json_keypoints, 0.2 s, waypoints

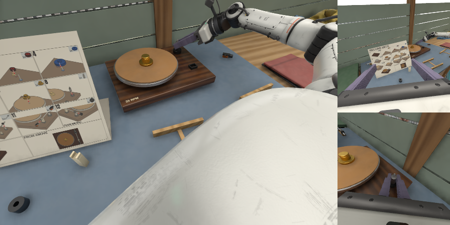R 582 -568 83, 77 29 -56, 35 -94 0, 19. L 327 281 348, 65 -68 -35, -71 -70 3, 128. Base. Head -45 50. Camera 123 -53 422, 46 -45 -77, -71 -71 0
{"right": {"points": [488.9, -602.9, 150.2, 575.2, -550.2, 82.7, 588.6, -586.4, 82.6]}, "left": {"points": [248.8, 361.8, 389.6, 274.3, 228.8, 350.3, 379.6, 332.7, 345.8]}, "base": [0.0, 0.0, 0.000], "head": [-0.784, 0.873]}

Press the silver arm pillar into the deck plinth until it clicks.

{"right": {"points": [489.5, -602.4, 139.1, 576.4, -558.1, 68.5, 583.6, -577.1, 68.4]}, "left": {"points": [249.8, 360.9, 389.8, 275.3, 228.0, 350.3, 380.5, 331.9, 345.8]}}
